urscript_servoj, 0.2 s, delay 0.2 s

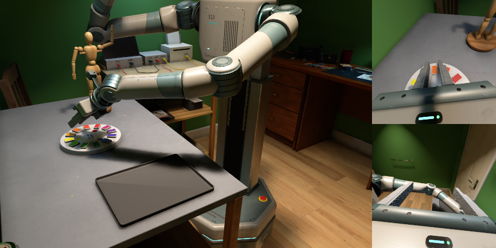R joints 69 49 -11 137 -72 67 25, 411 -118 530, 28 93 -22, 95 -31 -10, 128. L joints 74 5 -89 66 -80 36 -32, 708 -233 56, 13 -76 -63, -99 -17 0, 27. Torso joints 696. Base. Camera 1177 674 495, -70 -58 -42, -64 77 1
servoj([1.2047, 0.8530, -0.1920, 2.3980, -1.2624, 1.1638, 0.4296]) # right
rq_move(0) # right
servoj([1.2891, 0.0856, -1.5554, 1.1472, -1.3966, 0.6277, -0.5652]) # left
rq_move(202) # left
set_torso([0.696])
set_base([0.000, 0.000, 0.0000])

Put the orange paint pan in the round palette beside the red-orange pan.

servoj([1.4806, 0.3033, -1.7277, 1.5822, -1.8050, 0.5207, 0.1841]) # left
rq_move(122) # left
set_base([0.000, 0.000, 0.0002])
